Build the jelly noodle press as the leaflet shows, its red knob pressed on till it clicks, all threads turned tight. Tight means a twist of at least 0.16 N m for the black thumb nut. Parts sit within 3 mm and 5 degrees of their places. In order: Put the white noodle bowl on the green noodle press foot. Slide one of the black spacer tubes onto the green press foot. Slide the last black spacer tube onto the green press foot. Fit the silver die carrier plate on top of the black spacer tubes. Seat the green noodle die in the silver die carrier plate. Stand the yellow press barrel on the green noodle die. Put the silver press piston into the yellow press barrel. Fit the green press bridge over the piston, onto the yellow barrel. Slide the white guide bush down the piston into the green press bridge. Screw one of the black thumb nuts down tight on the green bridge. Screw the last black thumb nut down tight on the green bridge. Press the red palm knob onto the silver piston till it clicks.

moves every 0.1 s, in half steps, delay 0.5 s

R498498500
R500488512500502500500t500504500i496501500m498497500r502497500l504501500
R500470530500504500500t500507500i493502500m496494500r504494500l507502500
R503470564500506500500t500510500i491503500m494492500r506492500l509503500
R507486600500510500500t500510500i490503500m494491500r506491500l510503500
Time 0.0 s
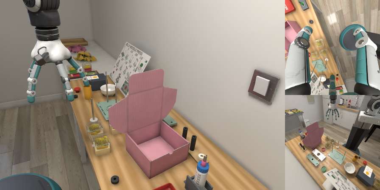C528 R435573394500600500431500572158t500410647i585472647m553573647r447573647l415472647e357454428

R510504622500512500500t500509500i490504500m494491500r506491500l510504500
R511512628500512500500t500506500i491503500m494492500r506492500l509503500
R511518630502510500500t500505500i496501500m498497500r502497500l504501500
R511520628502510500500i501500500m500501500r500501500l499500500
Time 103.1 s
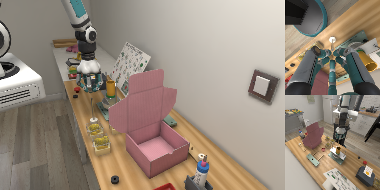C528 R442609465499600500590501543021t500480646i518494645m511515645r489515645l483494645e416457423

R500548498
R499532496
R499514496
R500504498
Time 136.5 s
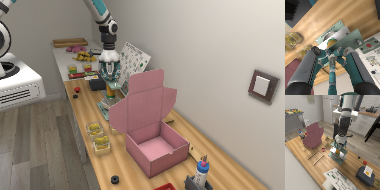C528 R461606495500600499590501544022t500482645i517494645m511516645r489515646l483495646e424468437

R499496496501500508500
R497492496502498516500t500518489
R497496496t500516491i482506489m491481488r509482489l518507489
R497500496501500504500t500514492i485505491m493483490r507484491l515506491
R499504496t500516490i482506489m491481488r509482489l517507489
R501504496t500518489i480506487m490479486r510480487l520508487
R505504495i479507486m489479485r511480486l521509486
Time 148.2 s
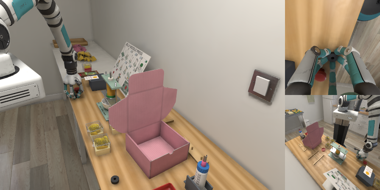C528 R399652528500600499404501528027t500479647i521493647m512517647r487518647l480493646e396505470

R527424488500478500500m495493496
R548408483500466500500
R566406480500460500500
R575410477500456500500
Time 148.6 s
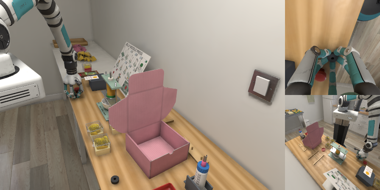C528 R399651528500600499404501528024t500480646i519494645m511516645r488517646l481494645e396505470

R579412476500456500500
R579414476500458500500
R579416476500460500500
R581416476500460500500
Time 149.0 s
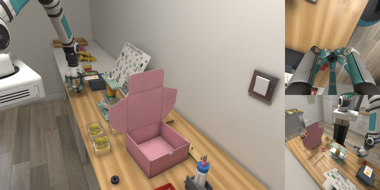C528 R405637527500600500401501512024t500480646i519493645m511516645r488517646l481494645e399493465

R581414476500458500500
R581416474498456500500
R579424474500452498500
R575438477500450498500
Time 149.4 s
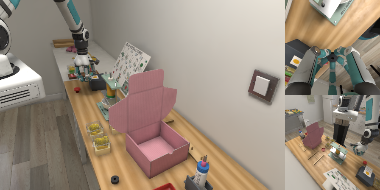C528 R422618522500600500402500480024t500480646i519493645m511516645r488517646l481494645e407479455

R556472482500462500500
R535502489500478500500
R515510494500490500500
R504502497500496498500
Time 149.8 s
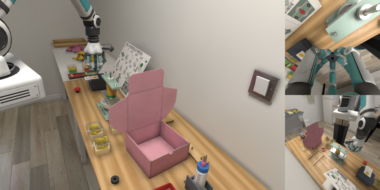C528 R439600517499600500413500451024t500480646i519493645m511516645r488517646l481494645e413470444

hold
hold
hold
R502500498
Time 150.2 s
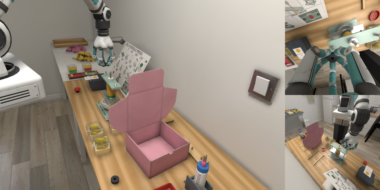C528 R452593513500600501430500429024t500480646i519493645m511516645r488517646l481494645e417468440

R500512498
R500526498500500502500
R500532498t500507496r506490494l509503496
R501528496
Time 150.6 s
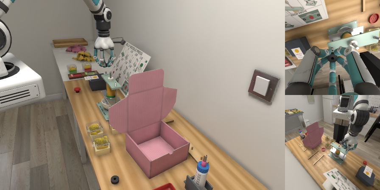C528 R452594513500600500431500428024t500480646i519493645m511516645r488517646l481494645e418468440

R499520496
R499514496
R499506496
hold
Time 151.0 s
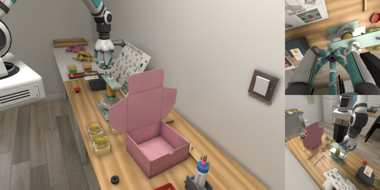C528 R452599513499600500431500428024t500480646i519493645m511516645r488517646l481494645e419470442

hold
R500498498
hold
R500502498500502500500
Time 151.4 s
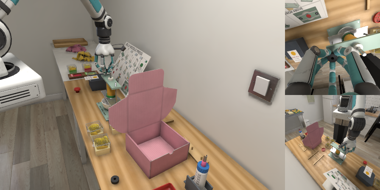C528 R452602513499600500431500428024t500480646i519493645m511516645r488517646l481494646e420472444

R499508496500506500500
R499510496500516500500
R500508498500528500500
R502504498500552500500
R502502498500580500500
R502500498500598500500
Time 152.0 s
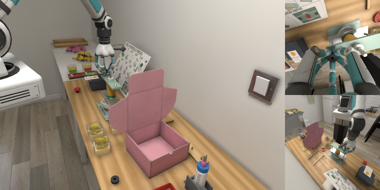C528 R452603513499600500429500429024t500480646i519493645m511516645r488517646l481494646e420472444

R500500498500604500500
R500500498500606500500
R500500498500606500500
R502500498498606500500
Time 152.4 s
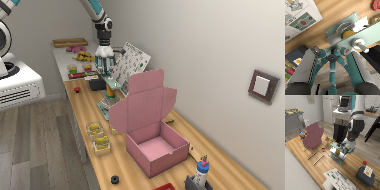C528 R452605513499600500412499453024t500480645i519493645m512516645r488517646l481494645e420473445

R501500496498606500500
R499500496500606500500t500507497r506490494l509501496
R499500496500606500500
R500500498500606500500
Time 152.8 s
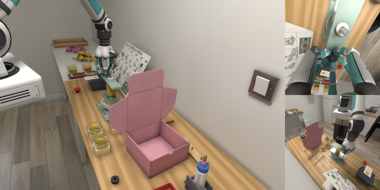C528 R452605513499600500404499528024t500480645i519493645m512516645r488517646l481494645e420473445

R500500498500606500500
R499500496500606500500
R499500496500606500500
R500500498500606500500
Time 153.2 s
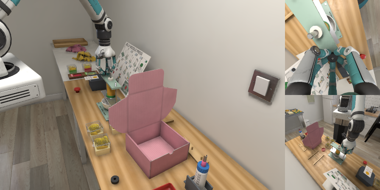C528 R452605513500600500461500592024t500480646i519493645m512516645r489517646l482494645e420473445

R500500498500606500500
R500500498500606502500
R500500498500606502500
R500500498500606500500
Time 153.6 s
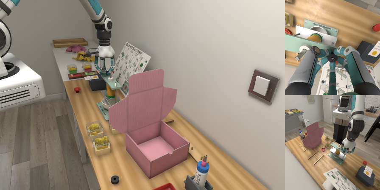C528 R452605513500600500529500596024t500480646i519493645m512516645r489517645l482494645e420473445

R500500498500606500500
R500500498500606500500
R500500498500606500500
R500500498500606500500i493505496m494494496
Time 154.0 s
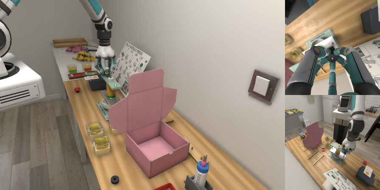C528 R452605513499600500589501547024t500480646i519493645m512515645r488516645l482494645e420473445

R500500498500606500500
R500500498500606500500
R500500498500606500500
R502500498500606500500
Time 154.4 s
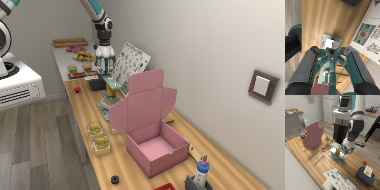C528 R452605513499600500595501470024t500480646i519493645m512516645r488516645l481494646e420473445

R502500498500606500500
R500500498500582500500
R500498498500540500500
hold
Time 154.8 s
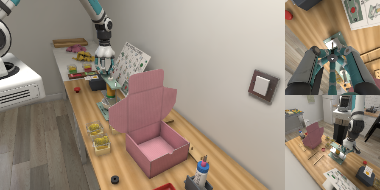C528 R452605513499600500546500411024t500480646i519494645m511516645r488517645l482494646e420473445

hold
R502498498500496500500t500505498i494502498m496495497r505492496l507501497
R502498498500490500500t500502499i498501499m499498499r502497499l502500499
R502498498500478500500t500499500i501500500m501500500r500501500l499500500
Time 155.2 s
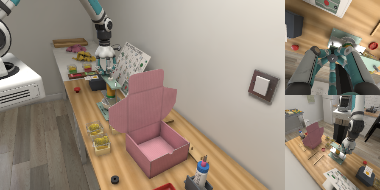C528 R452605513499600500482500402024t500480646i519494645m511516645r488517645l481494646e420473445

R500498498500462500500m501500500
R500498498502434500500t500499500i501499500m501500500r500501500
R500498498502408500500t500499500i501499500m501501500l499500500
R501498496502396500500t500497500i503499500m502502500r498502500l497499500
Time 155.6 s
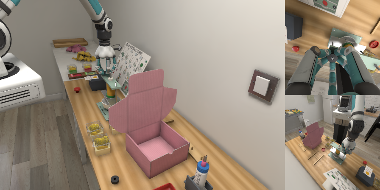C528 R452605513499600500482500402025t500480646i519494645m511516645r488517646l481494646e420473445

R499498496500394500500t500496500i503499500m503502500l496499500
R499498496500394500500t500497500m502502500
R500498498502394500500t500498500i502499500m502502500r499502500l497499500
R500498498502394500500t500498500i502499501r499502500
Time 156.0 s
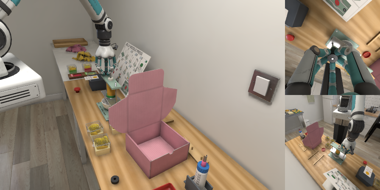C528 R452605513499600500520500402028t500478646i521493645m512518646r487518646l480493646e420473445

R499496496500394500500i502499501m501502500
R499498496500392500500
R502498498500394500500l499500501
R502498498500394500500i501500500
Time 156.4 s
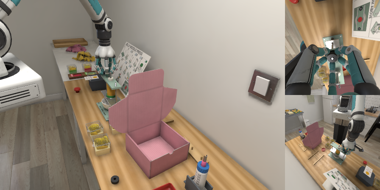C528 R452605513499600500584500446034t500475646i523492645m515520646r485520646l476492646e420473445

R500498498502394500500
R499498496502394502500m500500501
R499498496500394500500
R499498496500394500500
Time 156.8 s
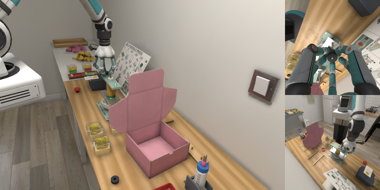C528 R452605513500600500595500531038t500473646i525492646m516522646r484522646l475491646e420473445

R500498498500394500500
R500498498500394500500
R500498498502394500500
R499498496502394500500
